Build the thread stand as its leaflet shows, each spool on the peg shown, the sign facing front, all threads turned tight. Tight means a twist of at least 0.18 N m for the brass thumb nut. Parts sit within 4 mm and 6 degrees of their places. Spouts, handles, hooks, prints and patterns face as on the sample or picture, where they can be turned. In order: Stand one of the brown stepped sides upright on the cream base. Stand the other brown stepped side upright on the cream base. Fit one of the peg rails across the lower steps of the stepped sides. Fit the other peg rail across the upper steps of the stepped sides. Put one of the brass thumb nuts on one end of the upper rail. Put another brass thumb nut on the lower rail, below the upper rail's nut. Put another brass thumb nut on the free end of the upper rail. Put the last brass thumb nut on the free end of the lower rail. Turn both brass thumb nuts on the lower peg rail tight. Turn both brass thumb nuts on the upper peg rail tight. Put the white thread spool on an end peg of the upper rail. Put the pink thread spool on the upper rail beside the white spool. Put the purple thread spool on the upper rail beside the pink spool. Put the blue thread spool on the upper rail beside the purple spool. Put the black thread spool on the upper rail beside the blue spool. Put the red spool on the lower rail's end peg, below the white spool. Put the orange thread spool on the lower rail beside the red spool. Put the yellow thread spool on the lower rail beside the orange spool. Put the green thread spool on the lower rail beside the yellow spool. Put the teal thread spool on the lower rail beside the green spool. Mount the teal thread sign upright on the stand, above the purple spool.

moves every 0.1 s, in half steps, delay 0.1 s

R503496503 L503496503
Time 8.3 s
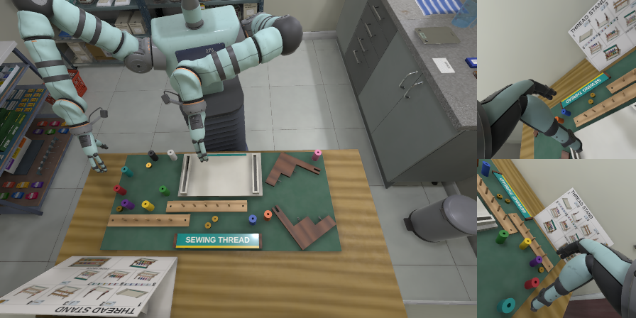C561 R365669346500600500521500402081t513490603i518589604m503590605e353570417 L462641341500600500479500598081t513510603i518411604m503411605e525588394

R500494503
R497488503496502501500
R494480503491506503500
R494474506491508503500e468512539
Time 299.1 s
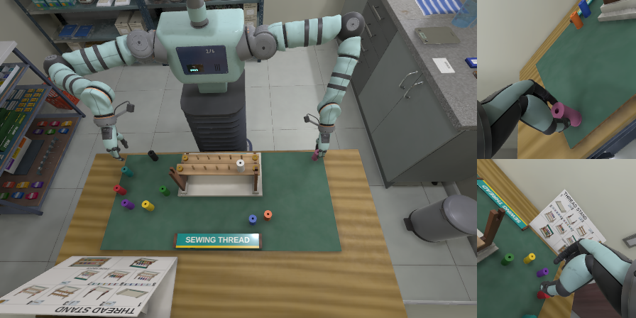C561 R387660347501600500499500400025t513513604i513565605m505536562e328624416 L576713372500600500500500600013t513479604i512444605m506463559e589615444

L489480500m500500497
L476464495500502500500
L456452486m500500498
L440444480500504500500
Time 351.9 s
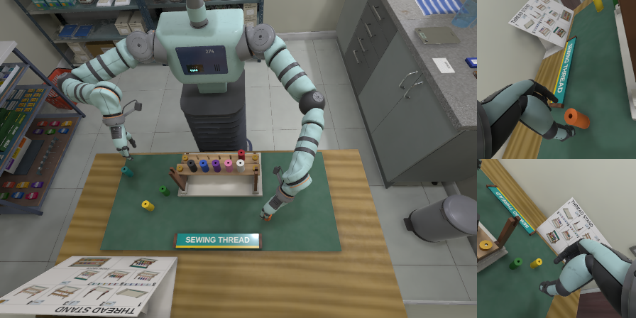C561 R392661348500600499505499400026t513513605i513566606m505537562e331638412 L517702304500600500571500571034t513493604i512429605m505464562e557649388

R480494500
R494496500
hold
hold
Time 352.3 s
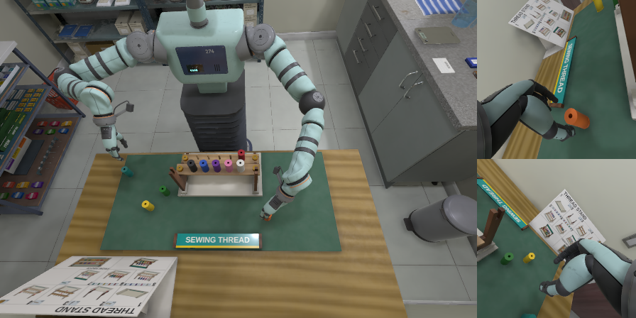C561 R387660347500600500499500400026t513513605i513566606m505537562e329635415 L517702304500600500571500571034t513493604i512429605m505464562e557649388

hold
hold
R503498503
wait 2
R501496504 L500500503t500498500i500501500
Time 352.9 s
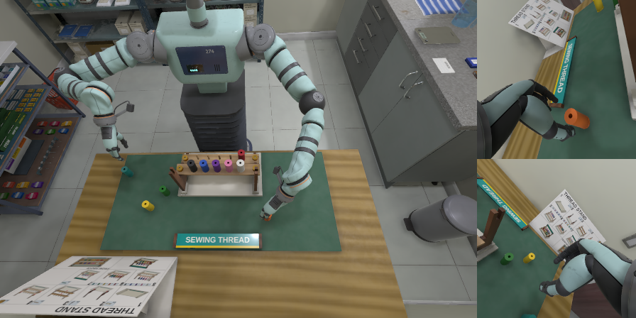C561 R387660347500600500499500400026t513513605i513566606m505537562e329635414 L517702304500600500571500571034t513493604i512429605m505464562e557649388

L499518501t500492500i500507500
L499534499t500487500i500512500
L500538500t500488500i500512500
L499534501499500499500t500490500i500511500
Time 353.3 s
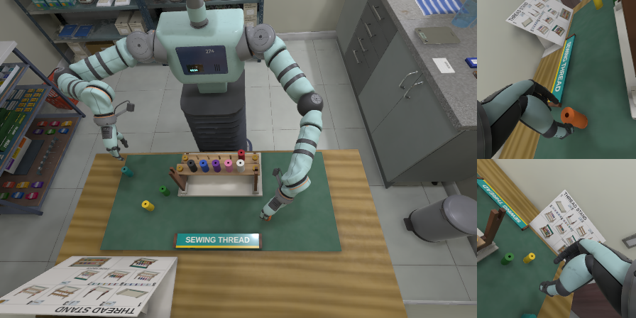C561 R387660348500600500499500400026t513513605i513566606m505537562e329635414 L517707304500600500571500571025t513487604i512434605m505464562e555651388

L499522501t500499500i500503500
L500510503t500494498i501508498m500500499
L501504504t501487496i502514496m500500497
Lt502483495i503517495
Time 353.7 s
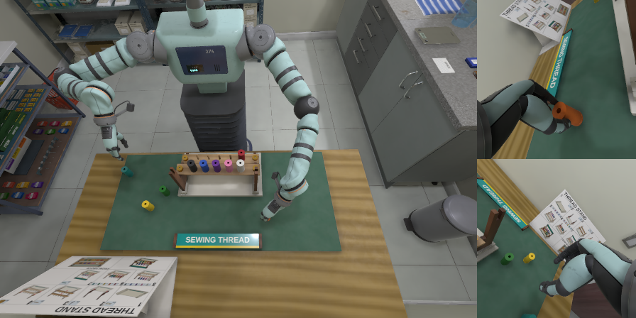C561 R387660348500600500499500400026t513513605i513566606m505537562e329635414 L517712304500600500571500571015t513480604i513442605m505464562e553654388

Li502515495m500500497
Lt501483496i502517495m500500497
R501498501
Lm500500497
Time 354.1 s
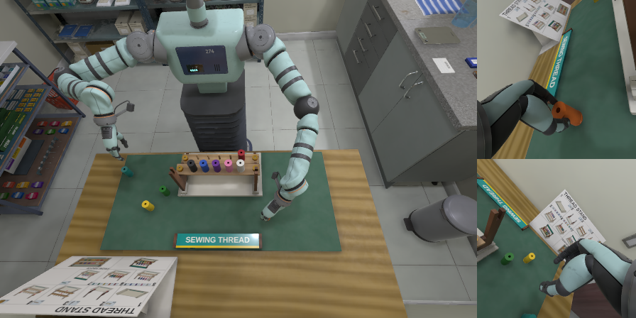C561 R387660348500600500499500400026t513513605i513566606m505537562e329635414 L517713304500600500571500571012t513479604i513444605m505464558e553654388

L501496501
L503480506
L504460513t502483495m500500498
L508442528
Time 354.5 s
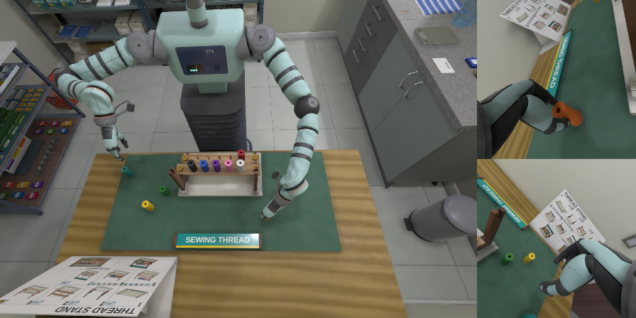C561 R387660348500600500499500400026t513513605i513566606m505537562e329635414 L517711304500600500571500571012t513478604i512444605m505464555e554654388

L513432546500498500500
L518430563m500499499e566452540
L521432574501496501500
L522436581
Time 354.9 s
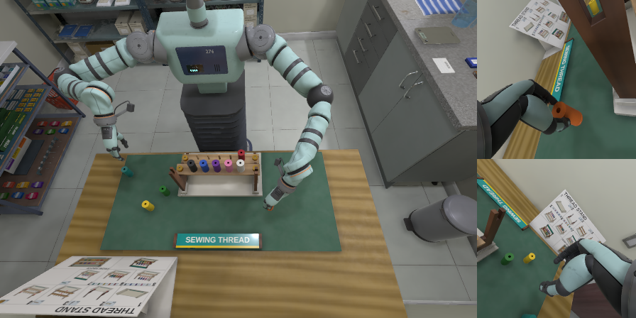C561 R387660348500600500499500400026t513513605i513566606m505537562e329635414 L519698313501600499570500571012t513478604i512444605m505464554e566645395

L522440584501496501500
L516444587501496501500
L509446588501496501500
L492448588501496501500
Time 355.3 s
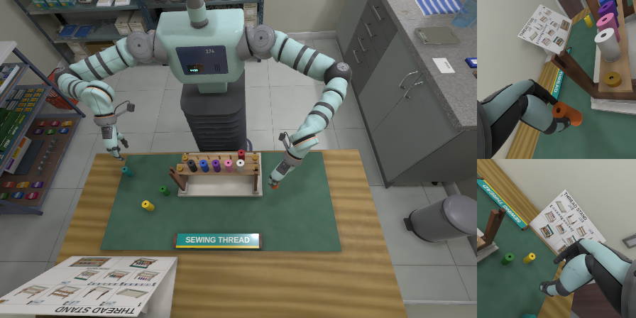C561 R387660348500600500499500400026t513513605i513566606m505537562e329635414 L524685331500600499567501574013t513478604i512444605m505463553e580634409

L474450586503494500500
L453454578503494500500
L433462566501494501500
L418472553501494501500
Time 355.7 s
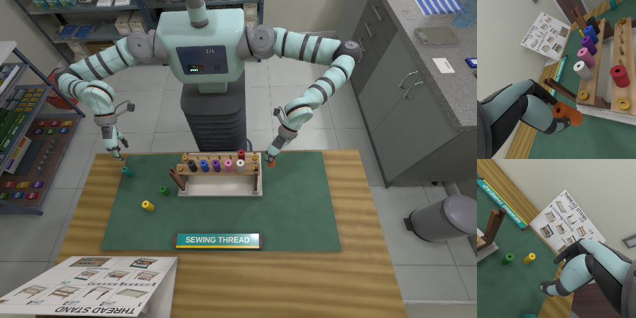C561 R387660348500600500499500400026t513513605i513566606m505537562e329635414 L519675349501600499564500577013t513478604i512444605m505463553e585624419

L409480540501496501500
L404488533501496501500
L403496532500494500500
L406512529
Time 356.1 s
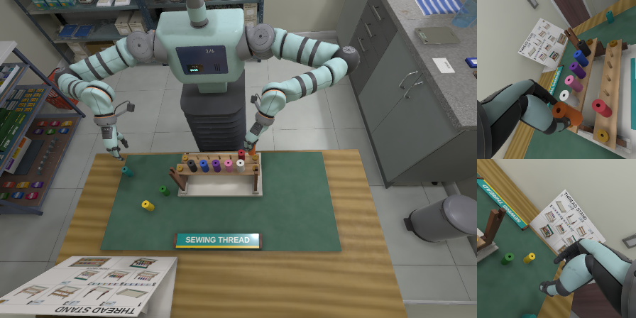C561 R387660348500600500499500400026t513513605i513566606m505537562e329636414 L499671359500600500561500579013t513478604i512444605m505463553e580625410

L415526526501496501500
L437540521
L463550516
L484544510499498501500
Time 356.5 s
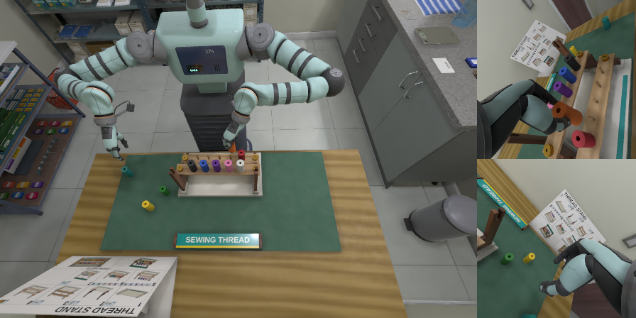C561 R387660348500600500499500400026t513513605i513566606m505537562e329635414 L481677364500600500558500581013t513478604i512444605m505463553e569634395

L498530504
L501514501
L501502501
hold
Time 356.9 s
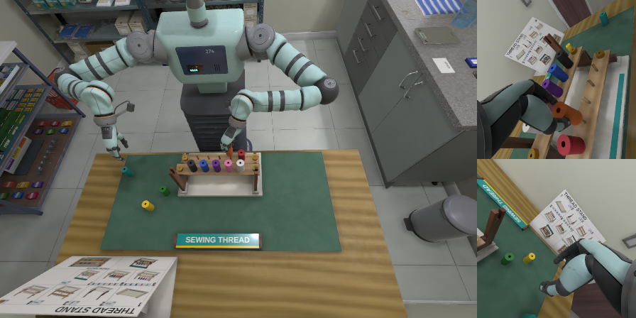C561 R387660348500600500499500400026t513513605i513566606m505537562e329635414 L479685365500600500558500582013t513478604i512444605m505463553e567640394

hold
hold
Lt500483495m500499499
L504500502
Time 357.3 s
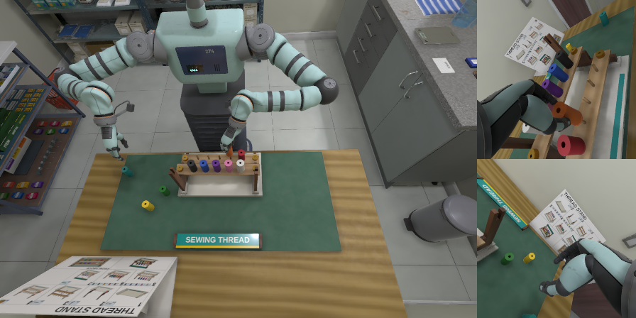C561 R387660348500600500499500400026t513513605i513566606m505537562e329635414 L479685365500600500558500582013t513478604i512444605m505463553e567640394

L504502502
L503504500
L501506501
L500506503
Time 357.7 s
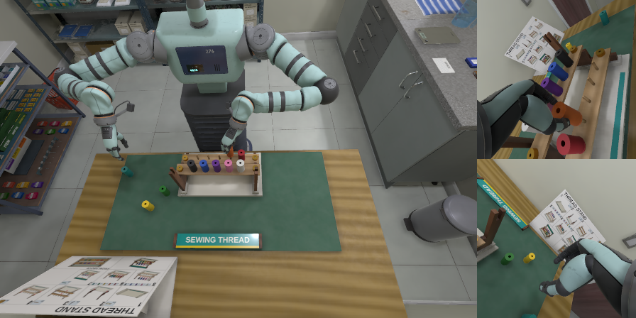C561 R387660348500600500499500400026t513513605i513566606m505537562e329635414 L479686364500600500558500582013t512478604i512443605m505462552e567640394

L500508503
L503508503
L503508503
L500508503
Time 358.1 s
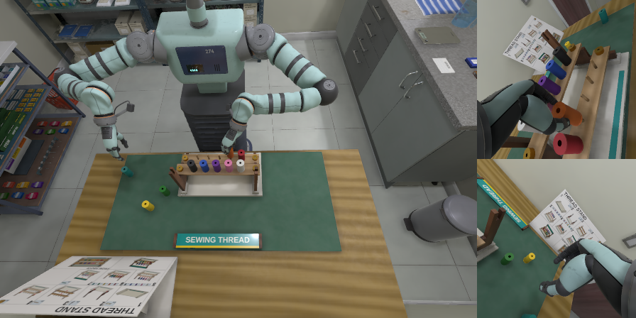C561 R387660348500600500499500400026t513513605i513566606m505537562e329635414 L480688364500600500558500582013t512478604i512443605m505462552e567642395

L500508503
L501508501
L501508501
L500508503
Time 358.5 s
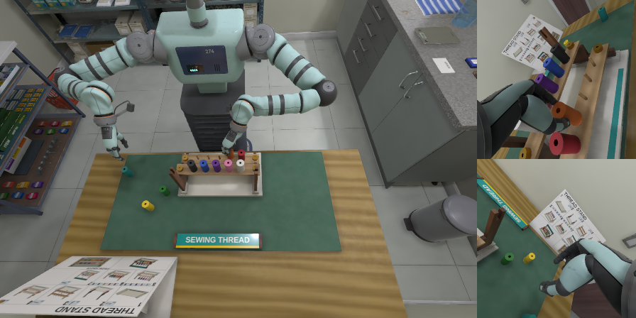C561 R387660348500600500499500400026t513513605i513566606m505537562e329635414 L480691364500600500558500582013t512478604i512443605m505462552e567644395

L500506503
L500506503
L501508501
L501508501
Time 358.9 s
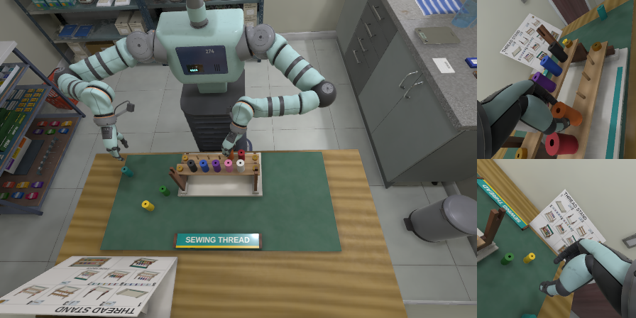C561 R387660348500600500499500400026t513513605i513566606m505537562e329635414 L479693365500600500558500582013t512478604i512443605m505462552e567646396

L501508501
L500508503
L500506503
L501502501
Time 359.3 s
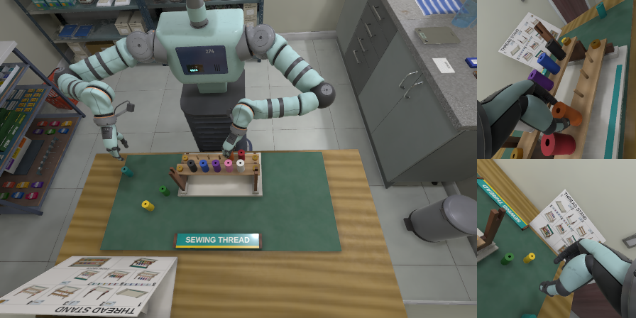C561 R387660348500600500499500400026t513513605i513566606m505537562e329635414 L479695365500600500558500582013t512478604i512443605m505462552e567647396

hold
hold
L501498504500502500500t501487496i502513496
Lt501496499i501505499
L501496501t500501500i500499500
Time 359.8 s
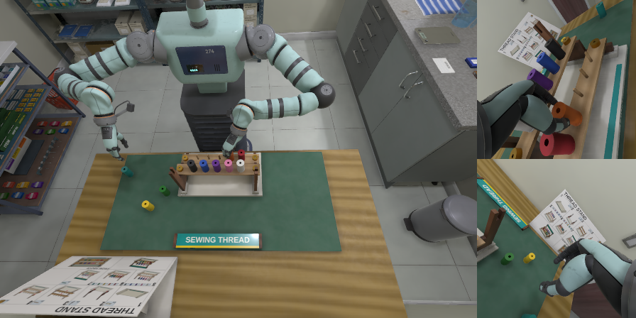C561 R387660348500600500499500400026t513513605i513566606m505537562e329635414 L479695365500600500558500581013t512478604i512443605m505462552e567648396

L501496501500498500500t500501500i500499500
Lt500502500i500498500
L500496503t500502500i500498500
Lt500506500i500495500m500501502
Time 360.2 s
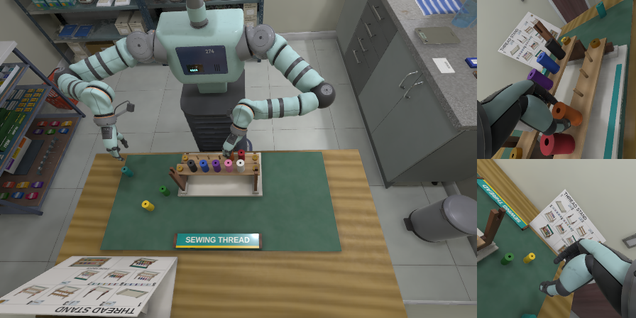C561 R387660348500600500499500400026t513513605i513566606m505537562e329635414 L480695365500600500558500582017t512481604i512441605m505462552e567648396

Lt500506500i500494500m500501505
Lm500502506
R500498500t500498500i500502500 L501494501m500501506
R502500490499498499500t500494500i500506500e506518492 L501482501m500500505
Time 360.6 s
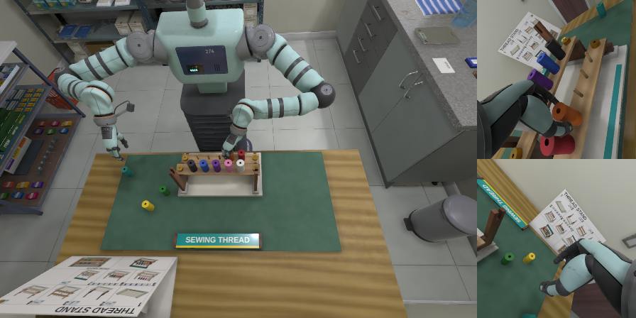C561 R387660348500600500499500400026t513513605i513566606m505537562e329635414 L479695365500600500558500582024t512486604i512435605m505464557e567647396

R505506479499494499500 L501464501
R506526466500492500500 L503444500m500500502
R508546456499490501500 L509428497500496500500
R508564451499488501500 L526422492500490500500m500500501
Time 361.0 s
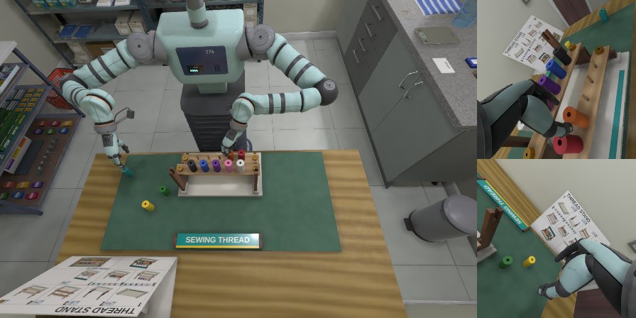C561 R388665341500600500504500400034t513507605i512572606m505537562e331641411 L480686364500600500557500582025t512487604i512435605m505464562e567642395

R507570446500486500500 L543420484500484500500
R508572445500486500500 L560432479500476500500
R510574446497486500500 L573448475500470500500
R510574446497486500500 L581460469500468500500
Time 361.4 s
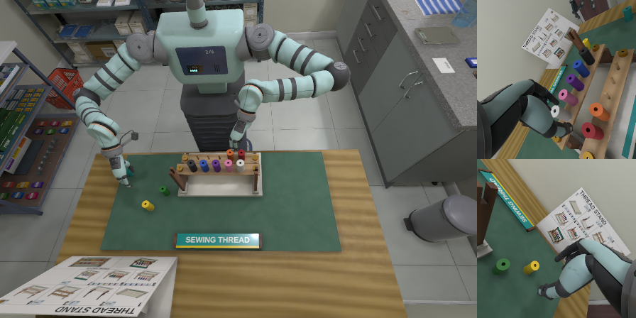C561 R390681329500600501514501401035t513507605i512572606m505537562e338653407 L491671360500600500544501590025t512487604i512435605m505464562e573629399

R508572448499488501500 L584468467500466500500
R508564456499490501500 L584472467501466499500
R505554465497492500500 L580474468501466499500
R502542479497494500500 L571476473499470499500
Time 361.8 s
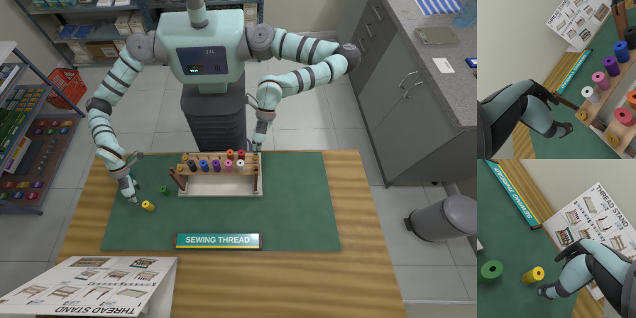C561 R391697318500600501523501403035t513507605i512572606m505537562e346662403 L509664352500600500520500598025t512487604i512435605m505464562e580621409

R500528492 L561478477499476499500
R500512500 L546484484500482500500
L531488489500486500500
L516492496
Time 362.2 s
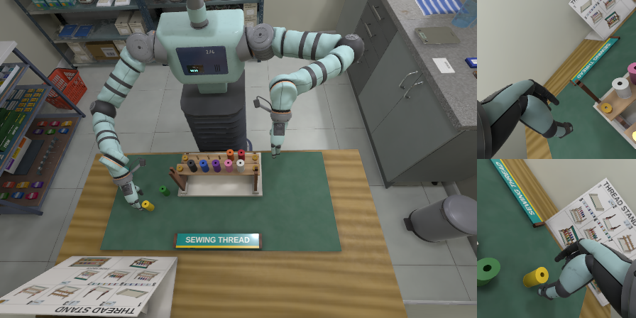C561 R392702316500600500525500403035t513507605i512572606m505537562e349665402 L521660347499600500503500600025t512487604i512435605m505464562e582617415

L503496500
R500498500
hold
hold
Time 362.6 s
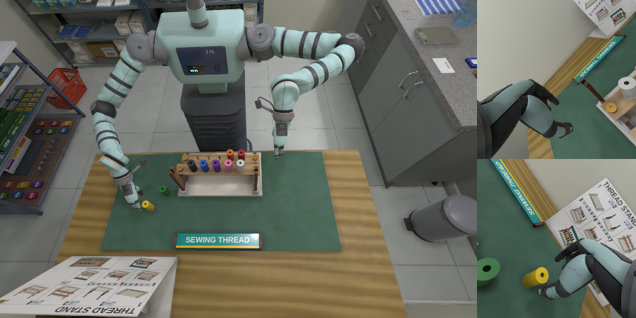C561 R392702315500600500525500403035t513507605i512572606m505537562e349665402 L523660347500600500501500600025t512487604i512435605m505464562e583616416

hold
hold
R497494503 L499498501
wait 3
R503518500t500506500i500497500
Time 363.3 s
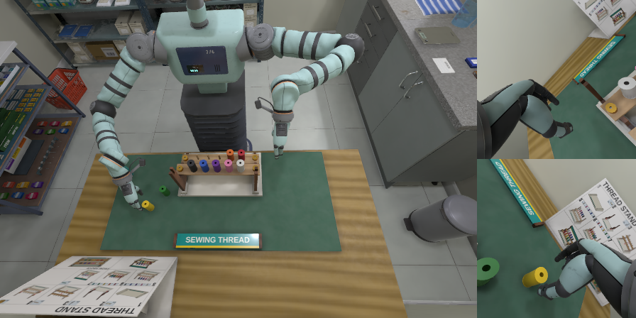C561 R391702315500600500525500403035t513507605i512572606m505537562e349665402 L522660346500600500501500600025t512487604i512435605m505464562e582616416

R503538500t500512500i500491500
R503542500t500512500i500491500
R501536501t500511500i500490500
R499524501t500509500i500493500
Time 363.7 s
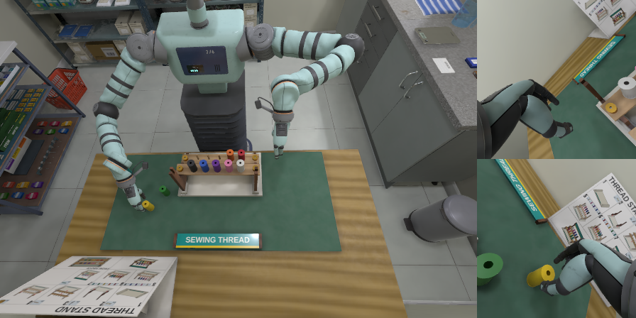C561 R392709315500600500525500403022t513516605i512565606m505537562e350668402 L522660346500600500501500600025t512487604i512435605m505464562e582616416

R499510501t500503500i500493500
R500502503t500500499i500495499
R500500503t500506498i501491498m500500499
Rt501515496i502485496m500500497
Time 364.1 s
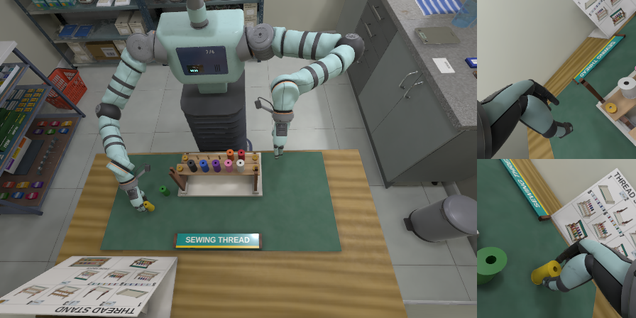C561 R392713315500600500525500403015t513521605i512559606m505537562e351669403 L522660347500600500501500600025t512487604i512435605m505464562e582616416

Rt502521494i503482494
Rm500500497
Ri503481494m500500497
R500494503
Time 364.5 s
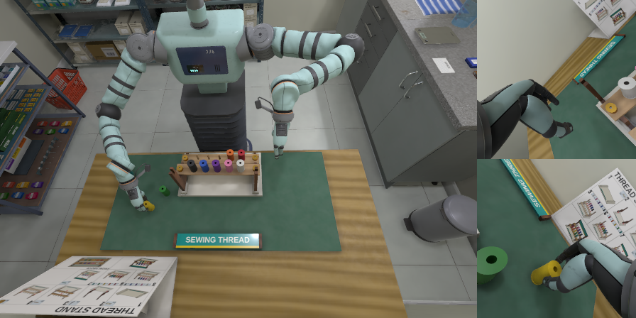C561 R392713315500600500525500403012t513522604i513557605m505537559e351669403 L522660346500600500501500600025t512487604i512435605m505464562e582616415

R500478506m500500497
R501456510500498500500
R508436523
R516424537500496500500m500500498
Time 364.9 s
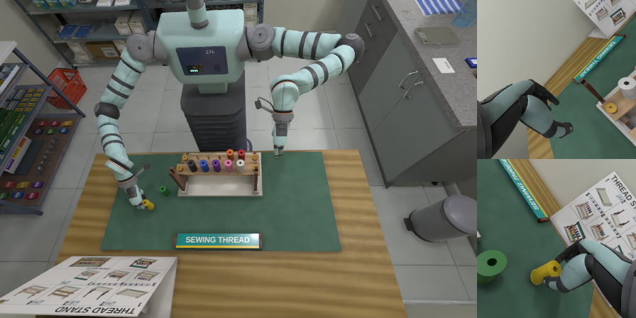C561 R392708316500600500526500403012t513522604i514557605m505537556e350667403 L522660346500600500501500600025t512487604i512435605m505464562e582616416

R523422553500494500500
R530424566500494500500
R534432573500492500500m500501498
R536438579501492499500e480480514
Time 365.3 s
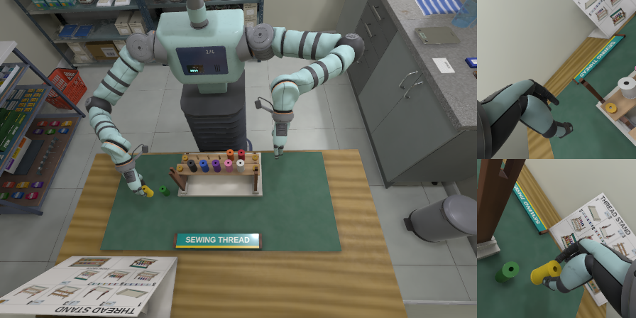C561 R397692326500600499529499404012t513522604i514557605m505537554e343661405 L522660346500600500501500600025t512487604i512435605m505464562e582616416

R542442582503490500500
R548446582503490500500
R556454576501490499500
R566462572501490499500
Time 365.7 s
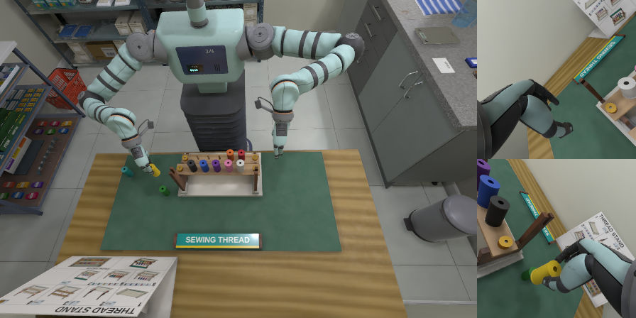C561 R406680344500600499535499406013t513522604i514557605m505538553e339656407 L522660347500600500501500600025t512487604i512435605m505464562e582616415

R578472564503488500500
R589480553503488500500
R595490542501488499500t503520494i501482494
R600500532501488499500e575514442
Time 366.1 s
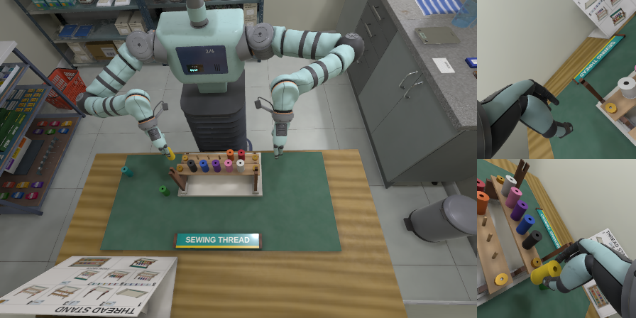C561 R423674357499600500543500410013t513522604i514557605m505538553e345652399 L522660347500600500501500600025t512487604i512435605m505464562e582616415

R601508525500488500500e586522445
R600512518499490499500e589520454
R599518514500490497500e589520462
R596520514501490499500e587522472
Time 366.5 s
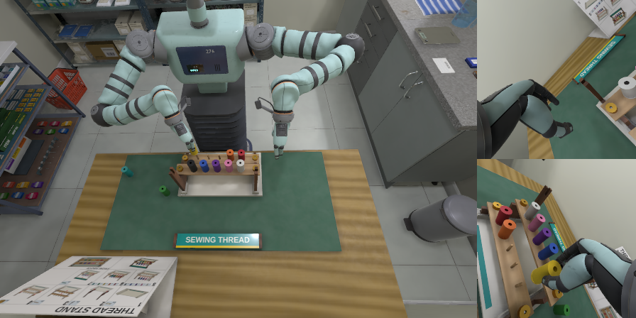C561 R446676362499600500550500414012t515522604i512557605m505538553e363656386 L523660346500600500501500600025t512487604i512435605m505464562e582616415

R583522512500492500500
R566522509499492499500
R542522507
R520520506
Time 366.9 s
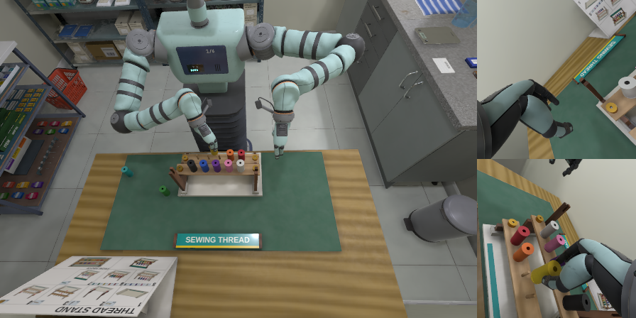C561 R465682364499600500556501417012t515522604i512557605m505538553e380660382 L523660346500600500501500600025t512487604i512435605m505464562e582616415

R506512503t500519494
hold
hold
hold
